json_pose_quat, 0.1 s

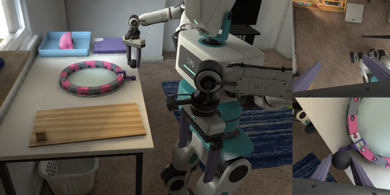R 156 -622 106, 1 0 -100, 57 -82 0, 54. L 320 353 276, 0 0 -100, 0 -100 0, 128. Base. Camera 663 816 821, -33 -78 -53, -93 36 3
{"right": {"position": [0.156, -0.622, 0.106], "rotation": [0.002, 0.953, 0.301, 0.003], "gripper": 0.054}, "left": {"position": [0.320, 0.353, 0.276], "rotation": [0.000, 1.000, 0.000, 0.000], "gripper": 0.128}, "base": [0.000, 0.000, 0.000]}

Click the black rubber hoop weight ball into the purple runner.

{"right": {"position": [0.157, -0.622, 0.095], "gripper": 0.044}, "left": {"position": [0.319, 0.353, 0.276]}}
